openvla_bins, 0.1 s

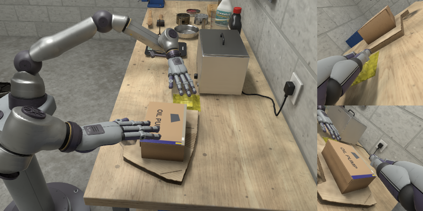R -106 129 695, 24 69 68, 85 -49 20, 34, tips 61 114 82, 34 160 104, 5 171 110, -22 160 106. L 81 -58 1172, 9 93 35, -26 -31 91, 33, tips 61 -114 82, 33 -159 105, 5 -170 111, -22 -160 106. Camera 1536, 0 -80 -60

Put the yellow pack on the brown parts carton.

128 128 128 128 128 128 84 128 128 128 128 128 128 128 128 128 128 128 128 128 131 134 128 128 128 79 128 128 128 128 128 128 128 128 128 128 128 128
